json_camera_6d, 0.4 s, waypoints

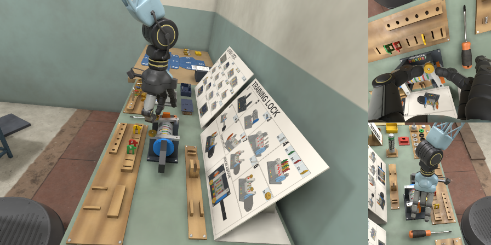R -101 -23 727, -12 83 54, 29 -49 82, 24, tips 0 -25 158, 30 112 167, 0 22 160, -30 110 168. Camera 487, 12 -83 -54
{"arm": {"position": [-0.101, -0.023, 0.727], "rotation": [-0.951, -0.252, 0.179, 0.286, -0.493, 0.822], "gripper": 0.024, "thumb": [0.000, -0.025, 0.158], "index": [0.030, 0.112, 0.167], "middle": [0.000, 0.022, 0.160], "ring": [-0.030, 0.110, 0.168]}}

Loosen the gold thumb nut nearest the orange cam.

{"arm": {"position": [-0.099, -0.034, 0.718], "rotation": [-0.951, -0.252, 0.179, 0.286, -0.493, 0.822], "gripper": 0.026, "thumb": [0.000, -0.027, 0.158], "index": [0.030, 0.124, 0.157], "middle": [0.000, 0.023, 0.160], "ring": [-0.030, 0.123, 0.158]}}
